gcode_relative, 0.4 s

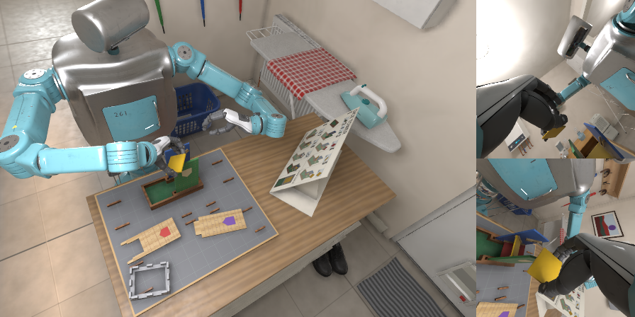R 478 41 1127, 24 47 -85, -81 57 9, 62, tips 15 7 125, 21 85 126, 4 85 125. L 419 183 1156, -28 -77 -57, 25 51 -82, 24, tips 15 -28 124, 21 -66 125, 4 -67 125. Base. Camera 954 -114 1814, -47 39 -79, 51 85 12

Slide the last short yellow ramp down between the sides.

T1 G91 G1 X-49.8 Y70.1 Z7.3 A-1.0 B-5.5 C8.9 S47.4
T2 G91 G1 X0.0 Y0.0 Z0.0 A0.0 B0.0 C0.0 S23.6
